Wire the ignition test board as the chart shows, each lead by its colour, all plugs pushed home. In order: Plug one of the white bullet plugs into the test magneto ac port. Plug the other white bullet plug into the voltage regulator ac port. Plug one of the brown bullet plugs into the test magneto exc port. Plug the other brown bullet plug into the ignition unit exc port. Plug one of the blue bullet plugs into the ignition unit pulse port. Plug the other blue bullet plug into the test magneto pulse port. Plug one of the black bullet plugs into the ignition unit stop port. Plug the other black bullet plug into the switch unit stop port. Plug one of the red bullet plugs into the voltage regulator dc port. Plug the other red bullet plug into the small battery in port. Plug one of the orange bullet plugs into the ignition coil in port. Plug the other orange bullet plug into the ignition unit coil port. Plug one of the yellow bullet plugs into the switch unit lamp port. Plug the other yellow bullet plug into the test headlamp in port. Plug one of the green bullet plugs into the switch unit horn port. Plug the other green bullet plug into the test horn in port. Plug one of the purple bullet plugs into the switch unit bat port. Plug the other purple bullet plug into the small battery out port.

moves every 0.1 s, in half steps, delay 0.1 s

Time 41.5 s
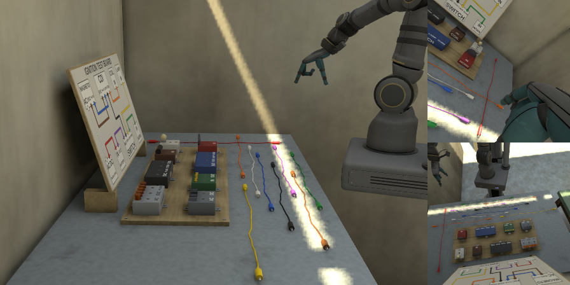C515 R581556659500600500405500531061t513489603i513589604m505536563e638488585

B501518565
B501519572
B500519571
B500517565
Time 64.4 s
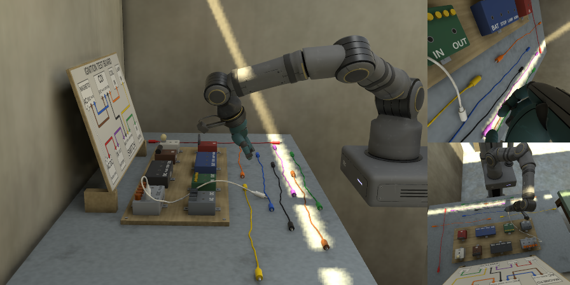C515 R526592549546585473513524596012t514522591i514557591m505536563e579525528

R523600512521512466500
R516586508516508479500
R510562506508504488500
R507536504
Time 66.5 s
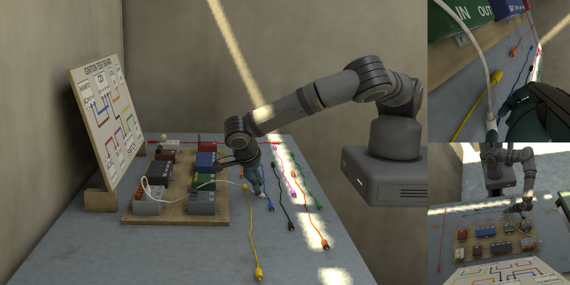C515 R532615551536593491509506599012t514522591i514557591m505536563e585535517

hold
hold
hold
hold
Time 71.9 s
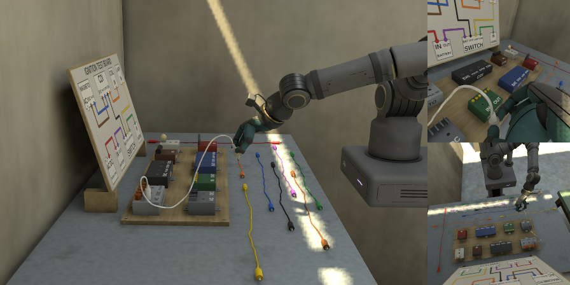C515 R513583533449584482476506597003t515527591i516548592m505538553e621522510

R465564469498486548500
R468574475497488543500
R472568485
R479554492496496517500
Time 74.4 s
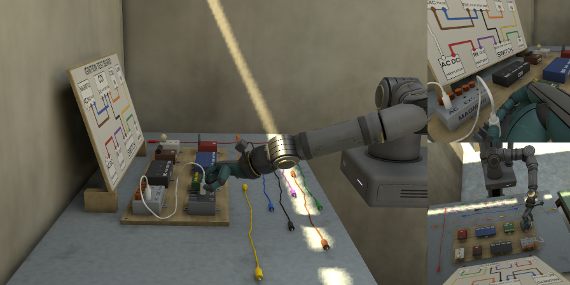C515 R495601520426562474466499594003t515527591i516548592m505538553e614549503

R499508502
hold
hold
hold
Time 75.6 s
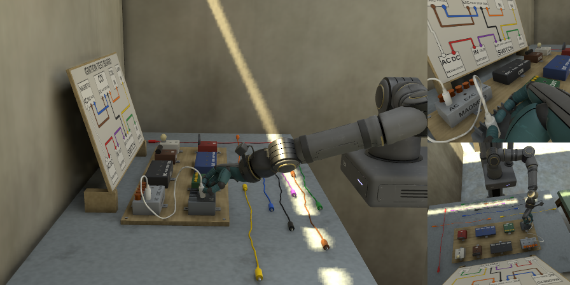C515 R495603520426562474466499594003t515527592i516546591m505538553e614551503

hold
hold
Rt502526481i504480485
R499500502t503519487i504483488
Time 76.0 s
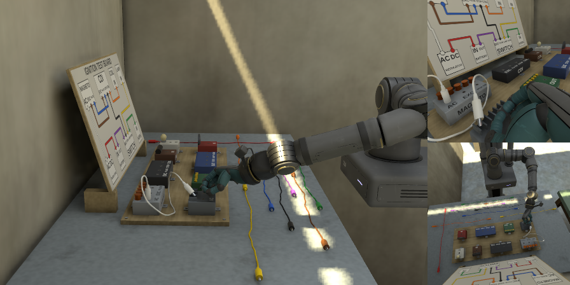C515 R495604520426562474466499594000t516534588i517541588m505538553e614552503

hold
Rt503520487i504482487
Rt503521485i504482485
Rt503522484
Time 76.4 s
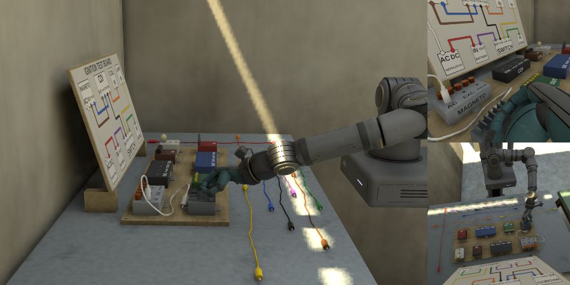C515 R495604520426562474466499594000t516534589i517540589m505538553e614552503

hold
Rt503518487i504485487m500501498
Rt503513491i503490492
Rt502509494i502493495m500501498
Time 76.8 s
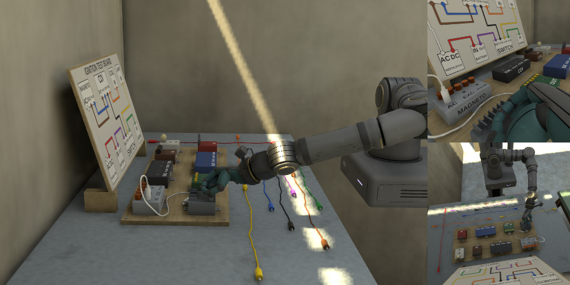C515 R495604520426562474466499594000t514535589i517540590m505538552e614552503

Rt501505496i501497497m500501498
R497490505t501502497i501499498
R493464515t500497499i500504500m500499503
R487442525500496496500t500490501i499512502m500498506
R483436534506486487500t500487502i498515503m500498511
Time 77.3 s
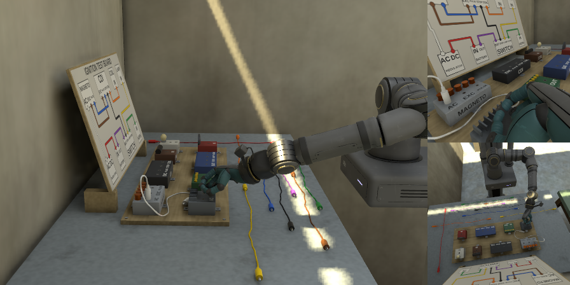C515 R494603520426562474466499594000t514533589i517542589m505539550e613551503

R480448539509476478500t500490502m500499506
R480464535514466471500t500496501m500500505
R481476530515462469500i499501500m500500504
R482484524517458470500t500501500i499499500m500500503
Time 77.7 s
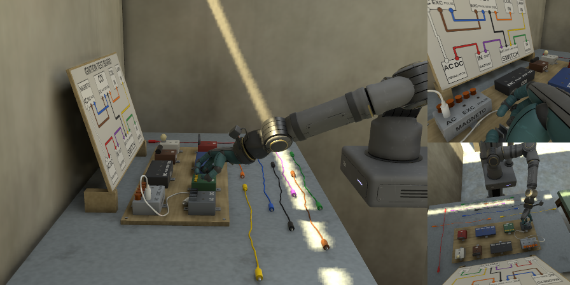C515 R492595525435570470458499591013t514522591i516557592m505537559e607534507

R483490523518458471500
R483492523519456474500t501501500
R483494523518456476500i500499500
R483496523518454479500t500501500
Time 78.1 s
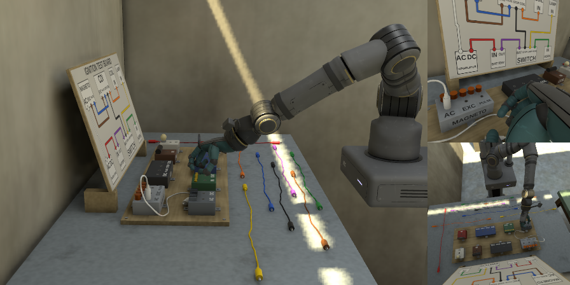C515 R490594529454582465439499579011t514523591i515556592m505537562e597518519

R484498521517452480500t500501500
R486500522518452483500t500502500i500499500
R487500520519450486500
R487502520517450487500t500501500
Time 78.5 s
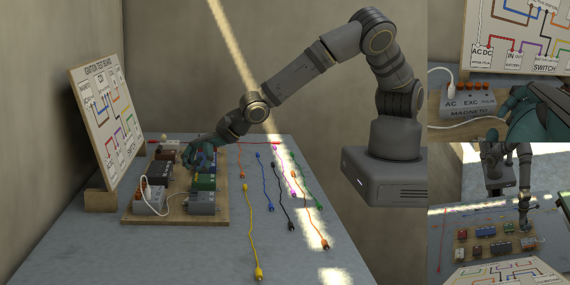C515 R488594532472589465422500562010t514524591i515555592m505537562e588509533

R487506520516450489500
R487510518514448492500
R488518516510448495500
R489528514508450498500
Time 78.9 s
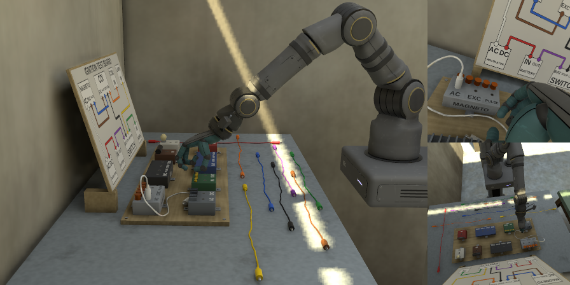C515 R487596534486594468408500540008t515525591i515555592m505537562e581506548

R491534514506458499500
R494536510502472501500
R497532508
R498522503
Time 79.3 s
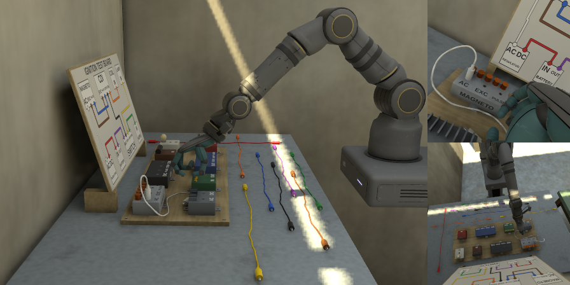C515 R486601536495595470402500517008t515525591i515555592m505537562e575508561

hold
hold
hold
hold
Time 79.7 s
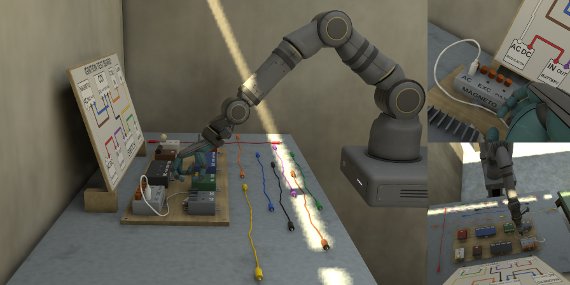C515 R486603537495595469401500515008t515525591i515555592m505537562e573510563

R503512502498496499500
R503524502496490500500
R502534504494486498500
R501540503491484499500
R501540503490484501500
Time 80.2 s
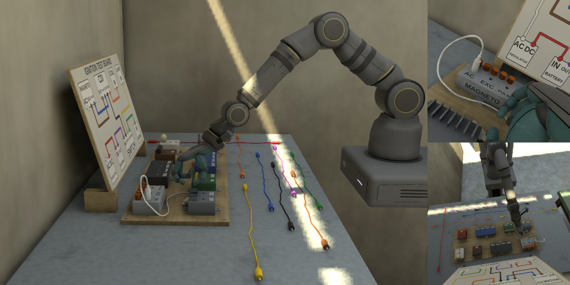C515 R486606537497595468401500511008t515525591i515555592m505537562e572512567

R501540503490484501500
R501536503
R499530502
R500524500497496501500
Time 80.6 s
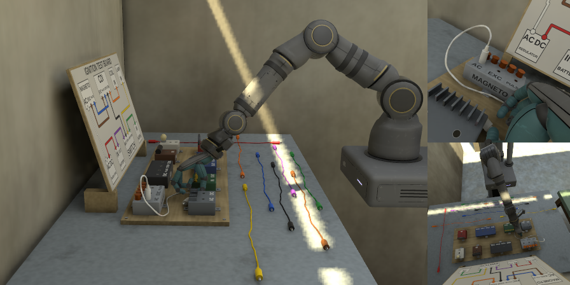C515 R486612537499593464400501503008t515525591i515555592m505537562e568518576

R500520500
R500514500
hold
hold
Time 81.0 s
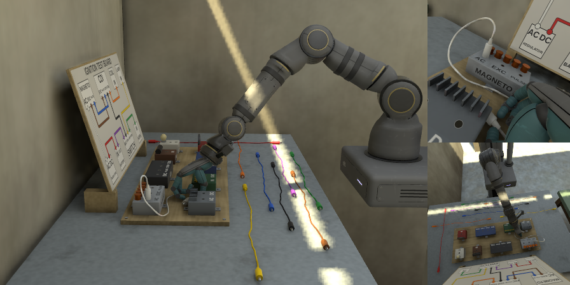C515 R486616537500593463400500501008t515525591i515555592m505537562e567521578

hold
R501500503
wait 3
R499500502t500502500i500497500
R496498502t500504500i501495500
Ri501495500
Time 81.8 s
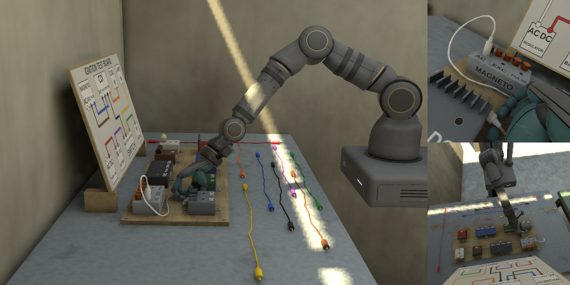C515 R486616537500593462400500501008t515525591i515554592m505537562e566521578

Ri501495500
Rt500502500i500495500
Ri500498500
Rt500500499i500498498
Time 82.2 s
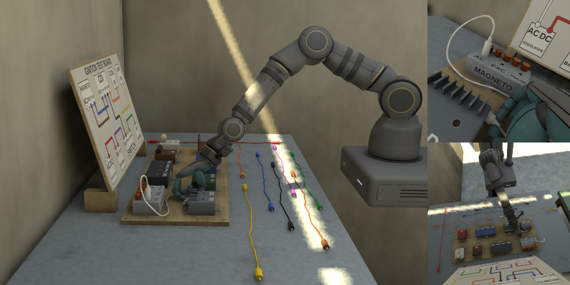C515 R486616537500593462400500501002t515528591i516548592m505537562e566521578

Rt500503498i501495497m500500498
Rm500500497
hold
Rt500503499m500500497
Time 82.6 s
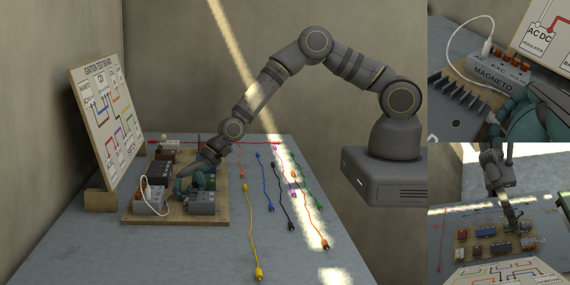C515 R486616537500593462400500501000t515530590i516546591m505537561e566521578

Ri500496499
Rm500500497
Ri501495498
Rt500504499m500500497
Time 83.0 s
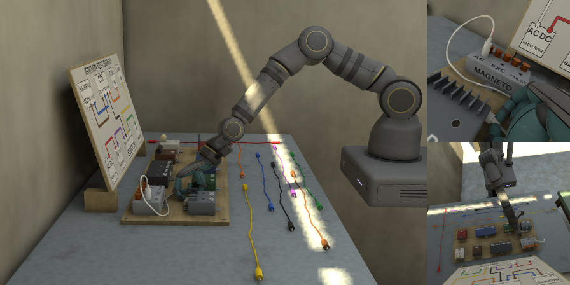C515 R486616537500593462400500501000t515530590i516546592m506537558e566521578

R500498500
R499496502t500504498
R496488502m500501499
R493480503
